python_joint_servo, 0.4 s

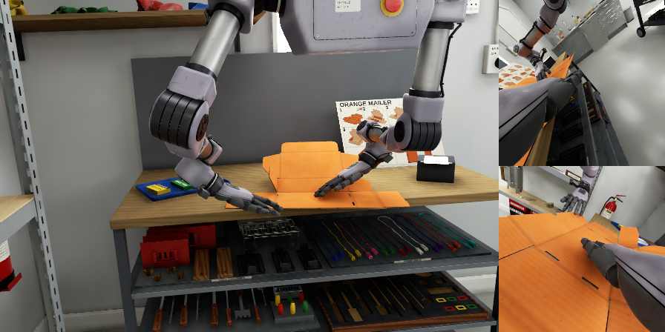R joints -2 -5 90 39 -97 -83, 309 -111 782, -21 11 -97, 2 99 11, 29, tips 56 104 74, 30 144 97, 5 154 102, -20 146 96, -44 122 86. L joints -39 26 114 69 -65 -91, 149 237 790, 3 -16 -99, -12 98 -16, 28, tips 55 -104 74, 30 -139 102, 5 -155 99, -20 -146 96, -41 -108 97. Torso joints 566. Base. Camera -894 311 1214, 97 -8 -23, -10 -99 -4
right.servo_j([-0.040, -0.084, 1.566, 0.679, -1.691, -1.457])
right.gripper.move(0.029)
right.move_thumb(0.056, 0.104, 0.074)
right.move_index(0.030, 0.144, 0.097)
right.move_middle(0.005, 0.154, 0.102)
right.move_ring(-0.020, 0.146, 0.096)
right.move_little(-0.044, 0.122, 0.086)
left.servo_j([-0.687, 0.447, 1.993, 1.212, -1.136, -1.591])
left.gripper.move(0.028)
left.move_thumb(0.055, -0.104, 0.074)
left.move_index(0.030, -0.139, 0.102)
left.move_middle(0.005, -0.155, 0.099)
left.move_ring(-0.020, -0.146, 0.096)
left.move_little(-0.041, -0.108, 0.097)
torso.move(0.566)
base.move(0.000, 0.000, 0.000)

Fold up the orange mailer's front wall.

right.servo_j([-0.037, -0.111, 1.537, 0.578, -1.707, -1.454])
right.gripper.move(0.014)
right.move_thumb(0.055, 0.105, 0.074)
right.move_index(0.030, 0.143, 0.097)
right.move_middle(0.005, 0.144, 0.112)
right.move_ring(-0.018, 0.130, 0.111)
right.move_little(-0.044, 0.121, 0.086)
left.servo_j([-0.364, 0.303, 1.909, 1.070, -1.498, -1.552])
left.gripper.move(0.027)
left.move_index(0.030, -0.141, 0.101)
left.move_middle(0.005, -0.152, 0.104)
left.move_ring(-0.020, -0.145, 0.097)
left.move_little(-0.042, -0.113, 0.094)
torso.move(0.565)
